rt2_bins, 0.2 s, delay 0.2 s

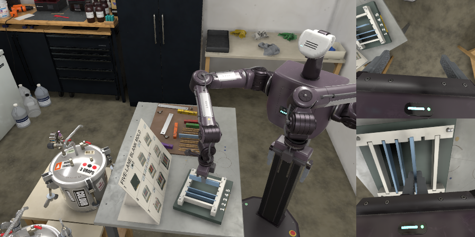R 522 -202 101, -1 0 -100, -94 -34 1, 5. L 512 124 403, 0 0 -100, 0 100 0, 110. Base. Camera 1259 277 1162, -59 -51 -62, -65 76 -1

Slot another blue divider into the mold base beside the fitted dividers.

0 128 128 127 128 128 128 255 128 128 128 128 128 128 0 128 128 128
